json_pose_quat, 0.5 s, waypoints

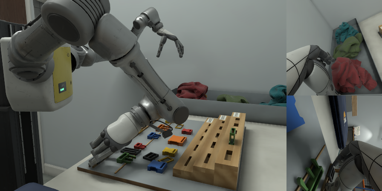R 347 -374 30, -66 25 -71, -39 -92 4, 30, tips 13 17 134, 17 80 135, 7 47 80, -11 44 71. L 591 325 294, 0 0 -100, -100 0 0, 104, tips 9 10 133, 25 -112 135, 6 -113 135, -11 -113 131. Base. Camera 490 -987 329, -3 98 -19, 100 3 0
{"right": {"position": [0.347, -0.374, 0.030], "rotation": [0.057, -0.903, 0.194, 0.380], "gripper": 0.030, "thumb": [0.013, 0.017, 0.134], "index": [0.017, 0.080, 0.135], "middle": [0.007, 0.047, 0.080], "ring": [-0.011, 0.044, 0.071]}, "left": {"position": [0.591, 0.325, 0.294], "rotation": [0.001, 0.707, -0.707, -0.001], "gripper": 0.104, "thumb": [0.009, 0.010, 0.133], "index": [0.025, -0.112, 0.135], "middle": [0.006, -0.113, 0.135], "ring": [-0.011, -0.113, 0.131]}, "base": [0.000, 0.000, 0.000]}

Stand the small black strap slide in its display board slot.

{"right": {"position": [0.347, -0.374, 0.033], "rotation": [0.057, -0.903, 0.194, 0.378], "gripper": 0.016, "thumb": [0.014, 0.027, 0.133], "index": [0.017, 0.070, 0.134], "middle": [0.007, 0.047, 0.074], "ring": [-0.011, 0.044, 0.065]}, "base": [0.000, 0.000, 0.001]}
